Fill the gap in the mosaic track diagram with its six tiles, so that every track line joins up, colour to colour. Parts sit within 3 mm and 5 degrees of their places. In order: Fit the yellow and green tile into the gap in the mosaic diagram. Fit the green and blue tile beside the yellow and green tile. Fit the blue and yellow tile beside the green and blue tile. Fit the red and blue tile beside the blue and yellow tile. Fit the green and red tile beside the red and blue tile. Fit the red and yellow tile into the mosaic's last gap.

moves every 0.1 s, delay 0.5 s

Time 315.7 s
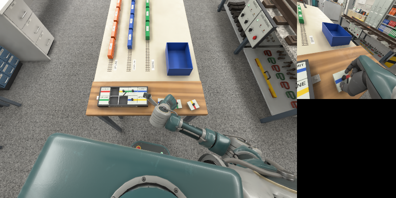C566 R520662317484594529575493565015t515526624i515568626m507544574r490540566l478539559e582622249 E511566

Rt500504500i500496500
Ri499501500
Rt499504500
Rt499504500
Rt499504500
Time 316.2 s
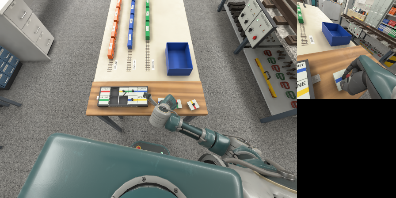C566 R519662317484595528576493565009t516529624i516563625m507544574r490540566l478539559e582622249 E511566

Rt499504500i500501500
Rt499504500
Rt500504500
Rt500504500i500501500
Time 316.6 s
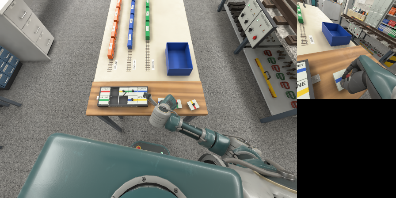C566 R519662317484595528576493565005t516533624i515563625m507544575r490540566l478539559e582622249 E511566

Rt500501499i500499500
Rt499501499i500497500m500499498r500501498l501500499
R499498500t499501499i500496499m500499497l501500498
R499494499m500500497r500501498
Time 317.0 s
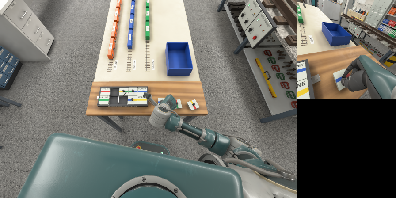C566 R520662317484595528576493565001t516537624i515564625m507544575r490540566l478539559e582622249 E511566

R499488499t500502499i500498499m500500498r500500498
R499483499t501503499i500499500l500500499e503496506
R498481500m500500499
R499485500
R499490499
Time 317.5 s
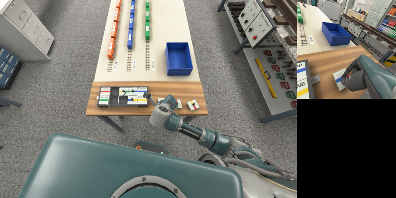C566 R520662317484595528576493565000t515538624i515563625m507543572r490541564l479539558e582622248 E511566

R499495499
hold
hold
hold
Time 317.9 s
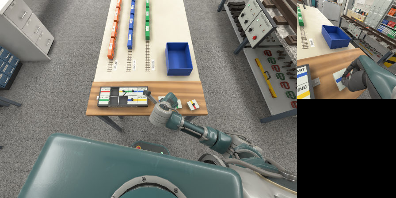C566 R519655317484595528576493565000t515538624i515563625m507544571r490541563l479539557e582621250 E511566

R494496500500499500500
R490492500500497500500
R486489500500488500500
R484489501500479500500
R483489502501471500500e524481509
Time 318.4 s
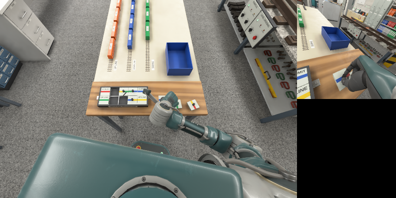C566 R520653317484595529576493565000t515538624i515563625m507544571r490540563l479539557e582621251 E511566

R482491502501466500500e529475510
R481493502500464500500e529473510
R479494502500463500500e526472511
R478495503500462501500e522471514
